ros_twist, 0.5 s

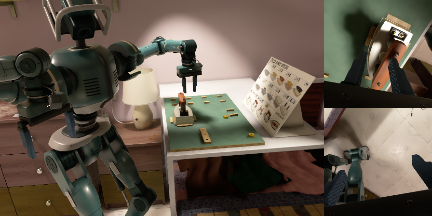R 307 -370 275, 0 0 -100, 0 -100 0, 110. L 289 394 177, 0 0 -100, -68 -73 0, 38. Base. Camera 901 -714 603, -54 76 -38, 83 56 -6

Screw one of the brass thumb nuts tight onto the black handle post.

right_twist: {linear: {x: 0.000, y: 0.000, z: 0.000}, angular: {x: 0.00, y: 0.00, z: 0.00}}
right_gripper: {position: 0.110}
left_twist: {linear: {x: 0.222, y: -0.025, z: 0.003}, angular: {x: 0.01, y: 0.01, z: 0.73}}
left_gripper: {position: 0.038}
cmd_vel: {linear: {x: 0.000, y: 0.000}, angular: {z: 0.000}}
